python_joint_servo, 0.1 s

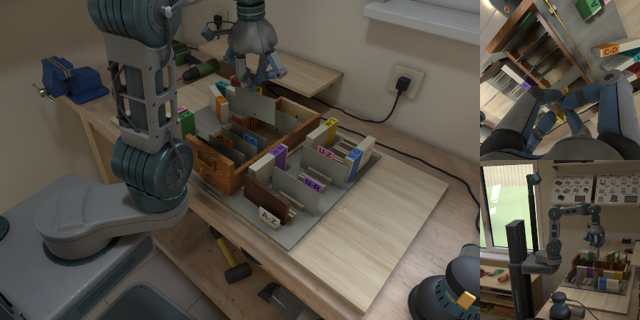R joints 42 -48 -2 96 22 81 -12, 513 -119 227, 8 -5 -100, 99 -6 8, 0, tips 0 -8 157, 21 0 124, 0 8 157, -21 0 124. Torso joints 576. Base. Camera -105 -494 604, 63 42 -65, 57 -82 2
arm.servo_j([0.736, -0.841, -0.036, 1.677, 0.379, 1.417, -0.212])
arm.gripper.move(0.000)
arm.move_thumb(0.000, -0.008, 0.157)
arm.move_index(0.021, 0.000, 0.124)
arm.move_middle(0.000, 0.008, 0.157)
arm.move_ring(-0.021, 0.000, 0.124)
torso.move(0.576)
base.move(0.000, 0.000, 0.000)

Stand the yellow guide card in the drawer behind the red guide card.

arm.servo_j([0.718, -0.802, 0.055, 1.664, 0.400, 1.396, -0.171])
arm.move_thumb(0.000, -0.003, 0.154)
arm.move_index(0.021, 0.000, 0.125)
arm.move_middle(0.000, -0.003, 0.151)
arm.move_ring(-0.021, 0.000, 0.125)
